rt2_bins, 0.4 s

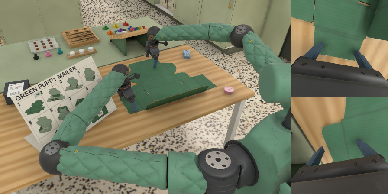R 1047 -15 29, 19 0 -98, -98 0 -19, 104. L 721 272 16, 0 -21 -98, -100 -2 0, 100. Base. Camera -271 667 910, 70 -34 -62, -44 -90 0

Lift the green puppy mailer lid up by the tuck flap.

0 132 128 121 129 166 128 14 128 128 128 128 128 128 23 128 128 128
